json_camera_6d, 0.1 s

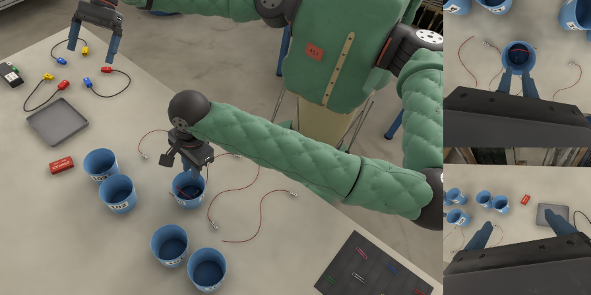R -352 -255 869, -32 94 16, -92 -34 19, 110. L -76 58 819, -6 63 78, -69 -58 42, 22. Camera 840, 0 -58 -81
{"right": {"position": [-0.352, -0.255, 0.869], "rotation": [-0.232, 0.086, -0.969, -0.920, -0.343, 0.189], "gripper": 0.110}, "left": {"position": [-0.076, 0.058, 0.819], "rotation": [-0.718, 0.515, -0.469, -0.694, -0.583, 0.423], "gripper": 0.022}}

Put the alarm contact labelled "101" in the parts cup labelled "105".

{"right": {"position": [-0.352, -0.255, 0.869], "rotation": [-0.231, 0.086, -0.969, -0.920, -0.344, 0.189], "gripper": 0.110}, "left": {"position": [-0.068, 0.039, 0.808], "rotation": [-0.703, 0.418, -0.575, -0.693, -0.583, 0.423], "gripper": 0.022}}
